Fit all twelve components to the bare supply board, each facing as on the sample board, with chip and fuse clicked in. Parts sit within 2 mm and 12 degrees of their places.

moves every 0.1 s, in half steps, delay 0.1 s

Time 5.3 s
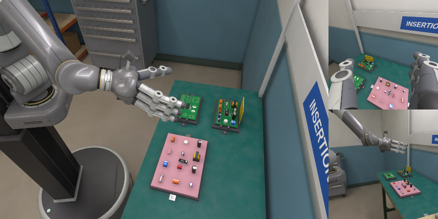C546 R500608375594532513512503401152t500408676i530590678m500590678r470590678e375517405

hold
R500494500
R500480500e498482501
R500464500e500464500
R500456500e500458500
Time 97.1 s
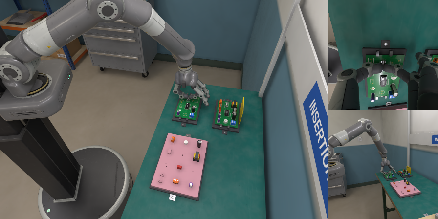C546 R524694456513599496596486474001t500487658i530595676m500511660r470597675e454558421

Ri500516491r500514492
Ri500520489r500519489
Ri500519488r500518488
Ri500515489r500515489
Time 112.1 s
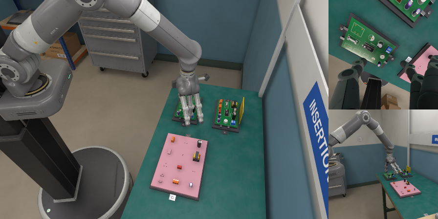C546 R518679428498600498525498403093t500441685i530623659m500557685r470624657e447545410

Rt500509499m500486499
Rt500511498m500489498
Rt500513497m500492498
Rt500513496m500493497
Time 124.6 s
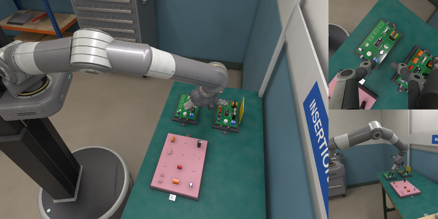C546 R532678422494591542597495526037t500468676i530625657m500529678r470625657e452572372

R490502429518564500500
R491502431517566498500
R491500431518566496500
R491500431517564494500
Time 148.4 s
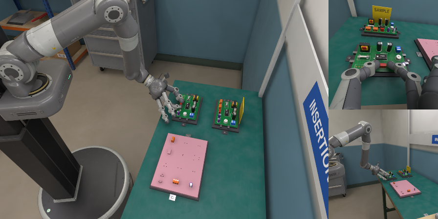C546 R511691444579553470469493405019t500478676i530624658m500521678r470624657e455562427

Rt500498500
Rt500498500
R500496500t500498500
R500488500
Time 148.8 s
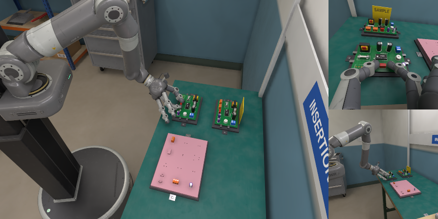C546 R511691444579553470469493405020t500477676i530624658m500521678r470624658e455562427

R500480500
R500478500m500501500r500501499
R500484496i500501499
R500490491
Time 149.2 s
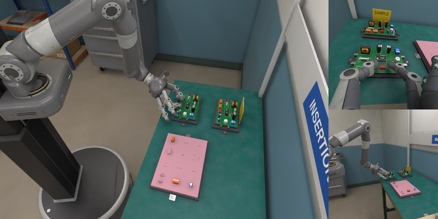C546 R511687444579553471469493405022t500476676i530624658m500521678r470624658e453559427

R500492473500498500500m500501500e501492475
R503488447500496500500e499484456
R504488416502494499500e494478438
R503490392502492499500e493478421
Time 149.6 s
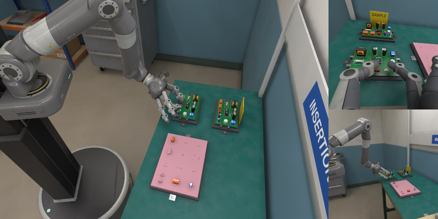C546 R512685438580553471470493405023t500476676i530624657m500522678r470625657e453556421

R504494376500492500500e490480411
R503498369500492500500e488486406
R503500369502492499500
R505500369502492499500
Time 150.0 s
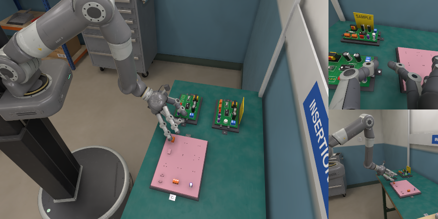C546 R513684411581553476476494403023t500476676i530624657m500522678r470625657e451552402

R502500368500492500500
R503500369500490500500
R503500369502490499500
R505500369502492499500
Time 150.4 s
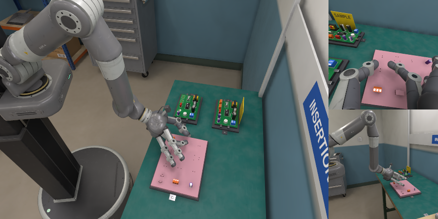C546 R514684382583553482482494402023t500476676i530624657m500522678r470625657e445550382

R506498370502492499500
R505498373500492500500e464504435
R502500386500492500500e470508448
R503502410500492500500e475512454
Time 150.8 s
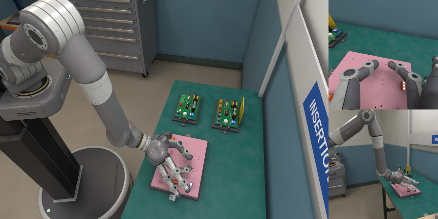C546 R515684353584553488488495401023t500476676i530624657m500522678r470625657e437550364

R502504439e486512467
R499508467500498500500e496512482
R501508488
R501504497
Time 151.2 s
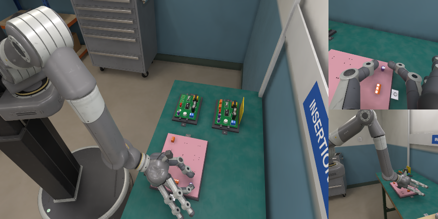C546 R516685338584553491493496400023t500476676i530625657m500522678r470625657e434553357

R500502500
hold
hold
hold
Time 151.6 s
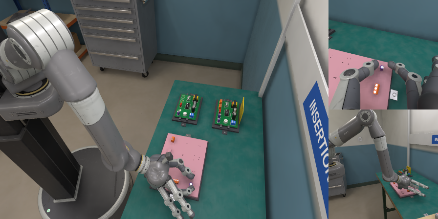C546 R516686338584553491493496400023t500476676i530625657m500522678r470625657e434554356

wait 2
R501506502t500502499i500500501m500496499
R501512502t500510497i500497503m500485495r500496504
R501516502t500504499i500499501m500494498r500499501
R500518500t500512496i500494505m500484494r500496503
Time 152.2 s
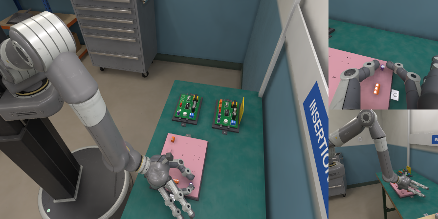C546 R516688338584553491493496400011t500480674i530624658m500514675r470623658e435555356

R499516498t500496502i500502499m500507503r500502498
R499514498m500509504
Rt500494503m500511505
Rm500505502
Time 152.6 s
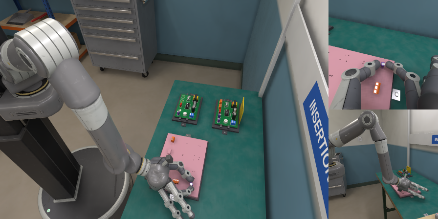C546 R516691338584553491493496400016t500479675i530624658m500518678r470624658e436558355

Rt500499500m500501500
hold
Rt500505500m500494500
Rt500505500m500494500
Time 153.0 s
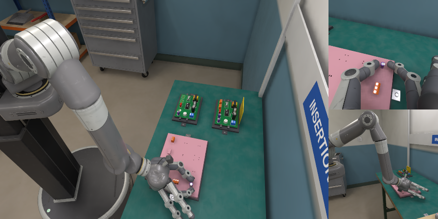C546 R516691338584553491493496400020t500478676i530624657m500521678r470624657e436559355

Rt500505500m500494500
Rt500505500m500494500
Rt500505500m500494500
Rt500503498i500499501m500494497r500499501
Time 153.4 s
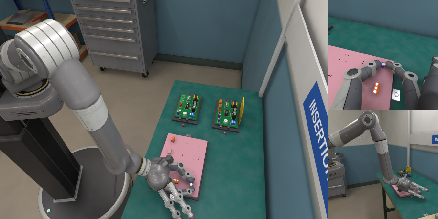C546 R516691338584553491493496400009t500482676i530624657m500515679r470624657e436559355

Rt500506497i500494505m500489494r500493505
Rt500509496i500493506m500484492r500493506
Rt500509496i500492506m500485493r500492506
Rt500510496i500492506m500486494r500492506
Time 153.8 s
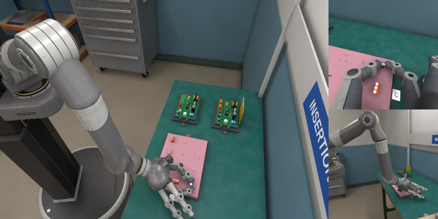C546 R516691338584553491492496400007t500483676i530619662m500513678r470619662e436559355

Ri500492506r500492506
Rt500509497i500492505r500492505
Ri500492505r500492505
Ri500506496r500506496
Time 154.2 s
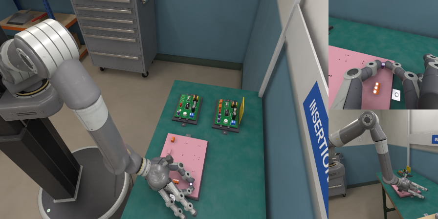C546 R516691338584553491493496400007t500483675i530609669m500514678r470609669e436559355

Ri500506496r500506496
Ri500506496r500506496
Ri500506495r500506495
Rr500506495
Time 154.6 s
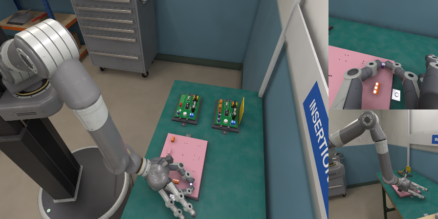C546 R516691338584553491492496400007t500483676i530614665m500514678r470614665e436559355

Ri500506495r500506495
Ri500506495r500505496
hold
hold
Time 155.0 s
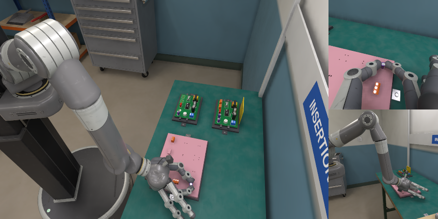C546 R516691338584553491492496400007t500483676i530621659m500514678r470621660e436559355

hold
R500496500
R499490503
R498478505500498500500
R500464513500494500500
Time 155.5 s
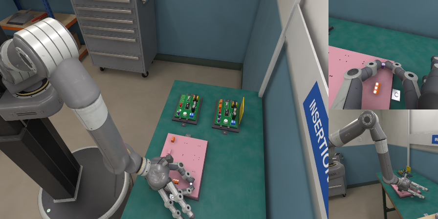C546 R516690338584553491492496400007t500483676i530623658m500514678r470622659e435558355

R499458534500484500500
R497458557500472500500
R496468582500458500500e487474511
R496482602502450499500e498486510
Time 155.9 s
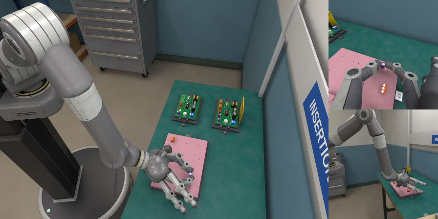C546 R515681346585553501505495400007t500483676i530623658m500514678r470622659e431550357

R497494613503446501500
R498498614500442500500
R496500615500442500500
R497502617501444502500e528512526
